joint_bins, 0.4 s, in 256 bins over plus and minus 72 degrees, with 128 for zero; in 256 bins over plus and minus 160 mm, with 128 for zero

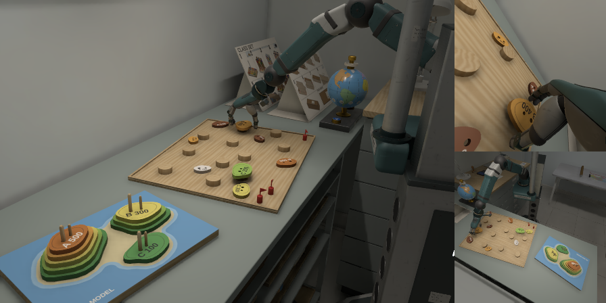R joints -66 54 82 4 -20, 343 629 37, 22 -2 -98, 15 99 1, 78, tips 16 0 124, 21 93 125, 4 93 125. Torso joints 598. Base. Camera -1031 337 541, 89 23 -40, 26 -97 3

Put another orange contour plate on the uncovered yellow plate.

128 128 128 128 128 109 128 140 128 128 116 128 128 116 128 128 128 128 128
